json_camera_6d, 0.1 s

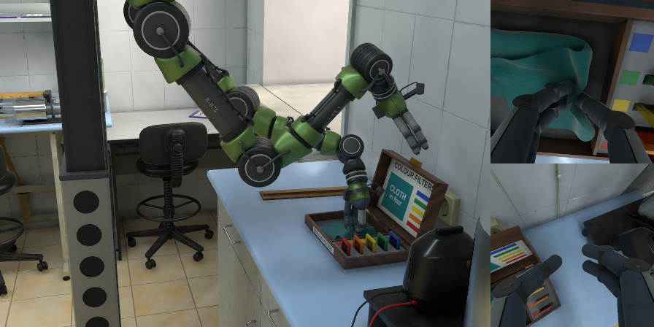R 412 -44 1361, 52 85 1, -13 9 -99, 25, tips 0 -22 145, 12 20 147, -12 20 147. L 317 194 1648, -1 94 35, 26 34 -90, 0, tips 0 8 147, 12 -6 148, -12 -7 148. Base. Camera 759, 1 -94 -33
{"right": {"position": [0.412, -0.044, 1.361], "rotation": [0.841, -0.517, -0.160, -0.132, 0.091, -0.987], "gripper": 0.025, "thumb": [0.000, -0.022, 0.145], "index": [0.012, 0.020, 0.147], "middle": [-0.012, 0.020, 0.147]}, "left": {"position": [0.317, 0.194, 1.648], "rotation": [0.966, -0.083, 0.246, 0.260, 0.342, -0.903], "gripper": 0.000, "thumb": [0.000, 0.008, 0.147], "index": [0.012, -0.006, 0.148], "middle": [-0.012, -0.007, 0.148]}, "base": [0.000, 0.000, 0.000]}

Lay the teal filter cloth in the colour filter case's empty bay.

{"right": {"position": [0.412, -0.044, 1.361], "rotation": [0.841, -0.517, -0.160, -0.132, 0.090, -0.987], "gripper": 0.024, "thumb": [0.000, -0.022, 0.145], "index": [0.012, 0.021, 0.147], "middle": [-0.012, 0.021, 0.147]}, "left": {"position": [0.318, 0.185, 1.645], "rotation": [0.966, -0.083, 0.246, 0.260, 0.342, -0.903], "gripper": 0.000, "thumb": [0.000, -0.016, 0.134], "index": [0.012, 0.011, 0.139], "middle": [-0.012, 0.012, 0.139]}, "base": [0.000, 0.000, 0.000]}
